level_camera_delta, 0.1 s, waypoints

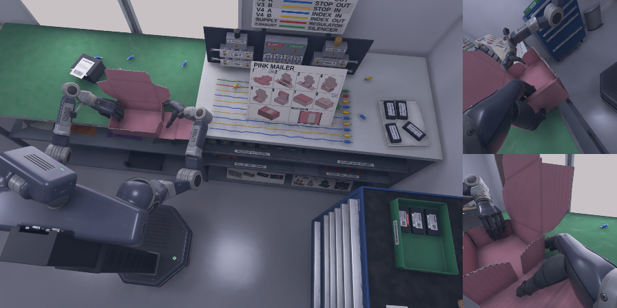R -347 1271 738, -73 67 -15, -41 -25 88, 96, tips 30 -12 122, 21 108 123, 4 107 125, -12 107 121, -28 105 102. L -593 1261 715, 10 99 -2, -98 10 17, 10, tips 17 -41 120, 20 -66 124, 4 -66 123, -13 -67 121, -27 -68 109. Base. Camera 2140, -1 92 38, 100 1 0

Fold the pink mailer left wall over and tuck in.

R499508500503500500494t484504500i501504498m500500500r500500501l500500500 L502500500498500487490t503473486i500517495m500506499r500503500l500503500 B500500500
